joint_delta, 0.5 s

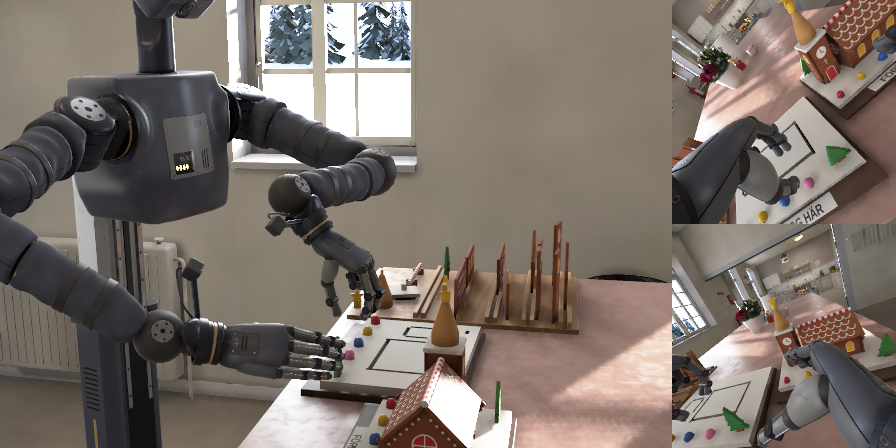R joints 53 70 -89 96 -145 -22 -84, 533 -235 1024, 13 89 -44, 98 -4 20, 96, tips 15 -12 123, 21 106 124, 4 106 125, -13 107 122, -28 104 102. L joints 70 8 -88 101 32 -102 96, 499 -44 1022, 2 6 -100, -98 -18 -3, 36, tips 15 -21 124, 24 -72 125, 6 -72 126, -10 -40 66, -21 -40 59. Torso joints 823. Base. Camera 1211 -1238 1480, -51 83 -22, 85 52 -2

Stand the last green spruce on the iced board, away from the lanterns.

R499500501500501500498500i500500500r500500500 L488747488704482546495499t500500500i500501500m500501500r500500500l500500500 B500500500
